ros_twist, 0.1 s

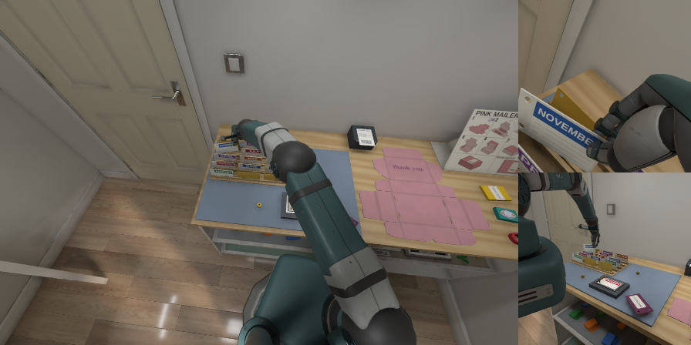R 537 598 119, -11 17 -98, 83 56 0, 0, tips 16 41 123, 22 53 125, 4 52 125. Base. Head 26 57. Camera 3 204 875, 48 24 -84, 44 -90 0

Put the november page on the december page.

twist: {linear: {x: -0.037, y: -0.145, z: 0.116}, angular: {x: -0.34, y: 0.27, z: -0.10}}
gripper: {position: 0.000}
thumb: {thumb_x: 0.000, thumb_y: -0.027, thumb_z: 0.009}
index: {index_x: 0.005, index_y: 0.016, index_z: 0.012}
middle: {middle_x: 0.000, middle_y: 0.000, middle_z: 0.000}
cmd_vel: {linear: {x: 0.000, y: 0.000}, angular: {z: 0.00}}
head: {pan: 0.00, tilt: 0.00}
